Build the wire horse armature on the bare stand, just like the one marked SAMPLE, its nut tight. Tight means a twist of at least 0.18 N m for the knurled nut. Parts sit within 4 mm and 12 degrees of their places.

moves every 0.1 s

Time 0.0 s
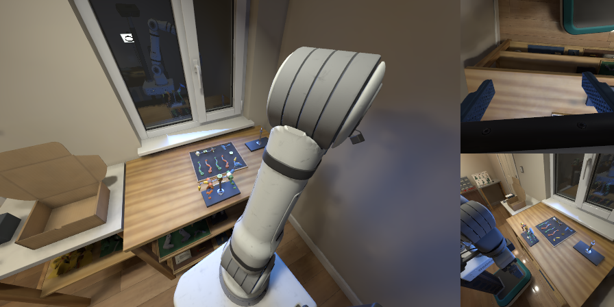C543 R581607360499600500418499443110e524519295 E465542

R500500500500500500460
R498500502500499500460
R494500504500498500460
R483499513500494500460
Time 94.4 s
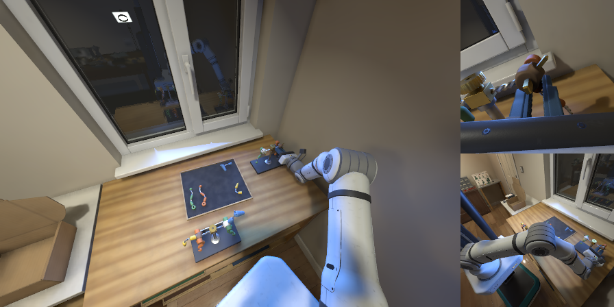C548 R565658415456499590585531542012e575581312 E552547

R501500498500500500500
R501499497
hold
hold
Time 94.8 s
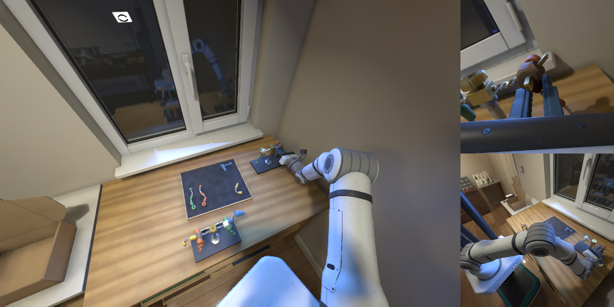C548 R565658414456500590585531542012e576581312 E552547

hold
R501500499
R501500497
R502500496
R502500496
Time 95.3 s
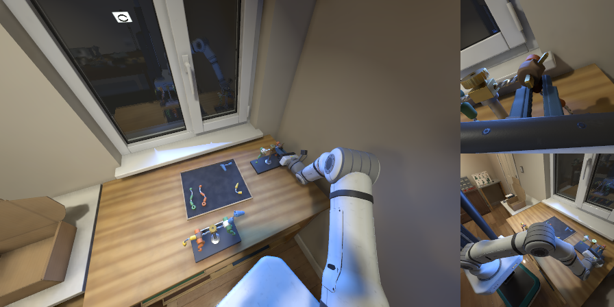C548 R565658413456499590585531542012e576581312 E552547

R502500496
R502500495
R502500496
R500500500
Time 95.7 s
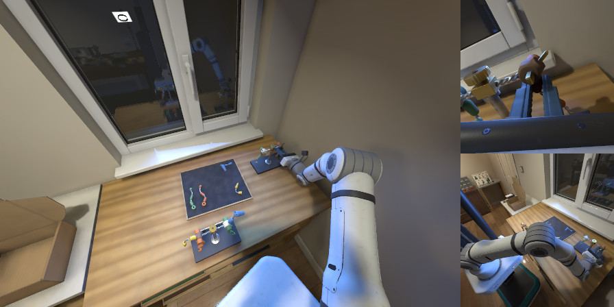C548 R566658411456500590585531542012e577580311 E552547

hold
hold
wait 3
R500500500500500500514
hold
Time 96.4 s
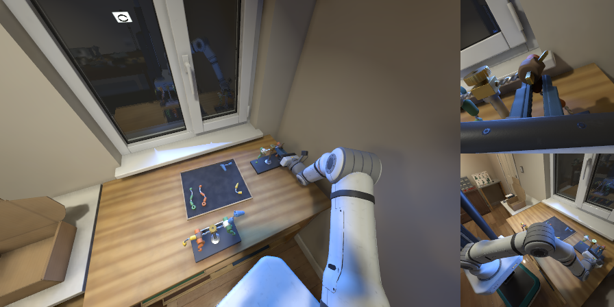C548 R566658411456499590585531542012e577580312 E552547

hold
hold
hold
R501499497
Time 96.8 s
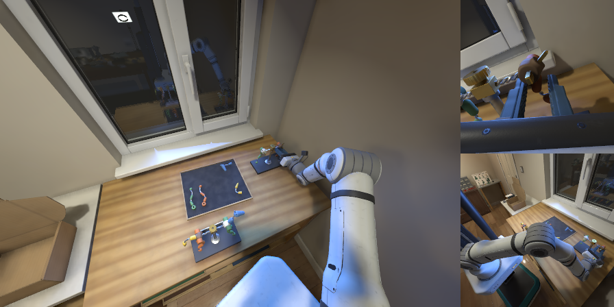C548 R566658411456499590585531542026e577580312 E552547

R503499493
R508499485
R511500476500499500500
R506500466501496496500
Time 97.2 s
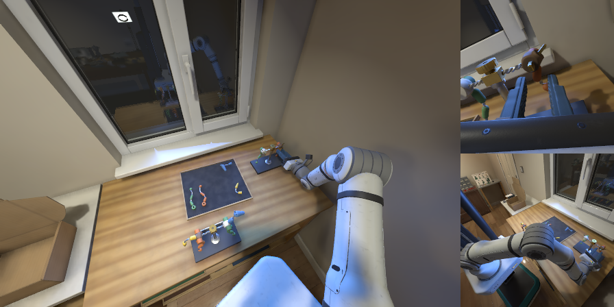C548 R569658403455500589585531543026e579578310 E552547

R495498458502491491500
R473495454505481484500
R453492452508472477500
R442490453510467475500
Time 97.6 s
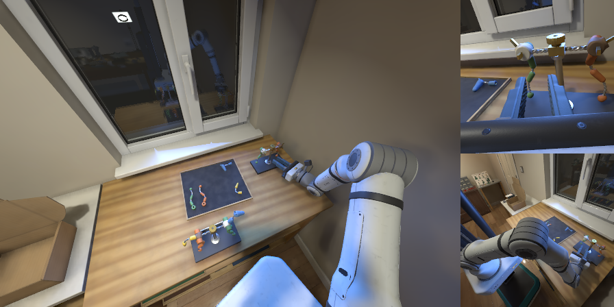C548 R555656383431508572573504569026e581569304 E552547

R439488455511464475500
R439489458512462475500
R440489461512461476500
R441490464511461476500
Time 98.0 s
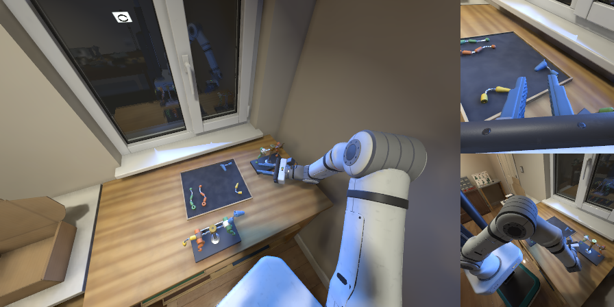C548 R529651365409529530521471593026e571557301 E552547

R442491467512461476500
R443493470513462475500
R443494473513462475500
R444495475514463475500
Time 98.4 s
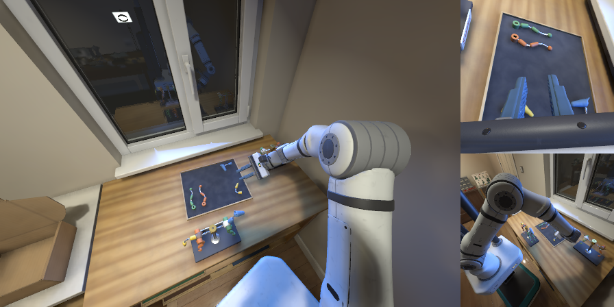C548 R504648352421561489456458580026e552547296 E552547

R445497477516464475500
R446499478518464476500
R447500478519464478500
R448503478519464480500
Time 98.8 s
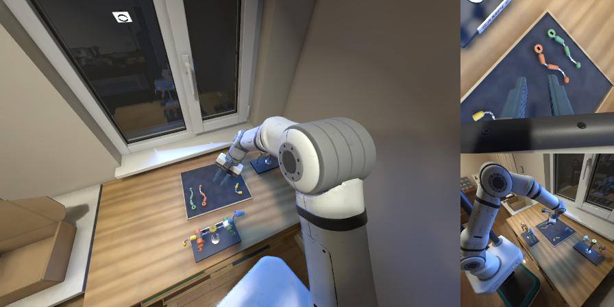C548 R481649342459588476411467531026e530541288 E552547

R449506478520463481500
R450512478521462483500
R452519477520463485500
R459533479517467488500
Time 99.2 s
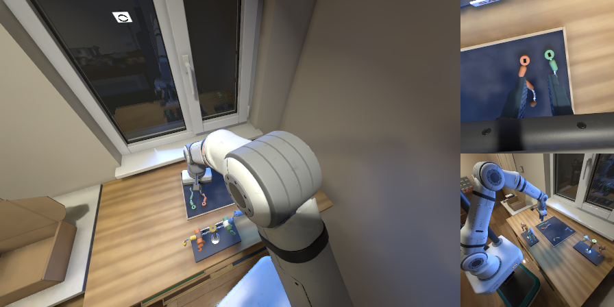C548 R460656333492599492405490471026e510541279 E552547

R468544483512472491500
R482538490507483495500
R495523496503494498500
R501510499
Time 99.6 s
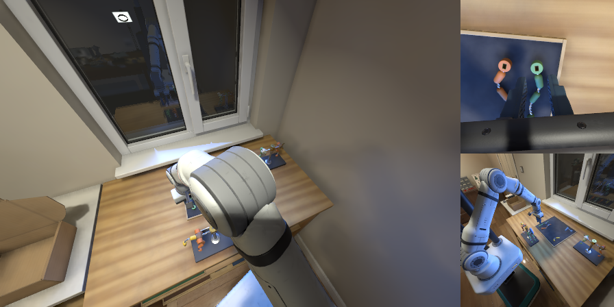C548 R453670329501600500413501451026e498548278 E552547

R501504500
R500501500
hold
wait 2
R500504500500499500510
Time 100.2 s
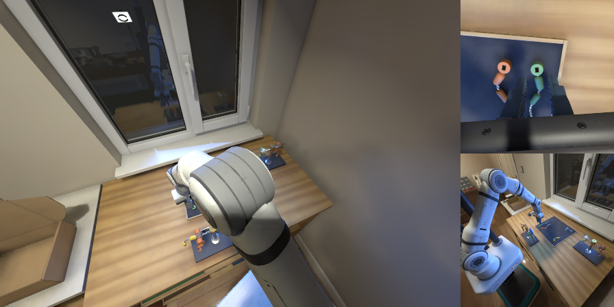C548 R453670329500600500413500451026e498549278 E552547

R500509500
R500515501
R501518501
R501518500499500501500
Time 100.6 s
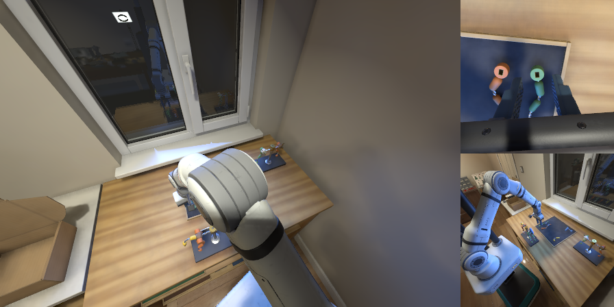C548 R453676329500600500413500450036e496552281 E552547

R500515499
R500514500
R500512500
R500508500
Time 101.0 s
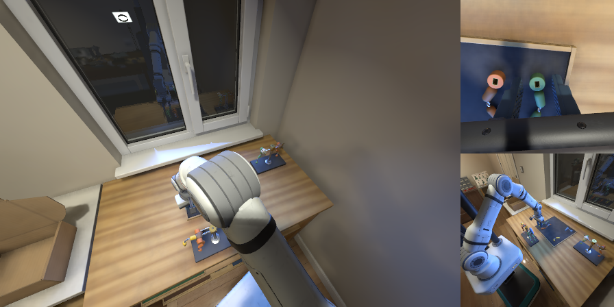C548 R453682329500600499413499450036e495555283 E552547

R500504500
hold
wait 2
R501500500500500500464
hold
